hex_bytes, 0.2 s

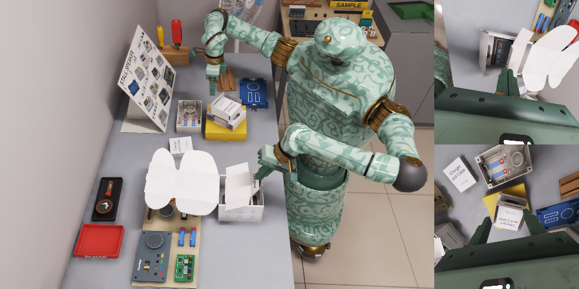R -7 912 1116, -1 100 -1, 13 1 99, 68. L 143 940 701, -46 89 2, -89 -46 3, 0. Base. Camera 1126, 0 75 66, 100 -1 0

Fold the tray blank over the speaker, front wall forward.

80080080080080080061C7F981F8D69C07FF802FFF800800800
